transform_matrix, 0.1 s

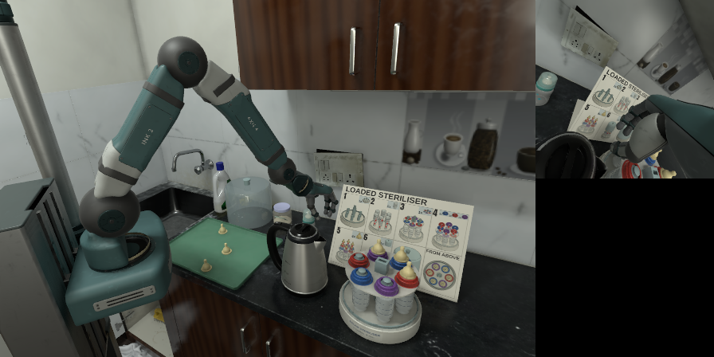R 617 63 272, 16 1 -99, 98 9 16, 21, tips 15 29 124, 24 65 126, 6 65 125. Base. Camera 164 -662 752, 33 86 -38, 92 -38 -7
matrix: -0.091 0.983 0.159 0.617 0.996 0.090 0.009 0.063 -0.005 0.159 -0.987 0.272; gripper: 0.021; thumb: 0.015 0.029 0.124; index: 0.024 0.065 0.126; middle: 0.006 0.065 0.125
base: 0.000 0.000 0.000

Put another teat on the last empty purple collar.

matrix: -0.169 0.974 0.149 0.581 0.986 0.167 0.022 0.106 -0.004 0.151 -0.989 0.271; thumb: 0.016 0.029 0.124
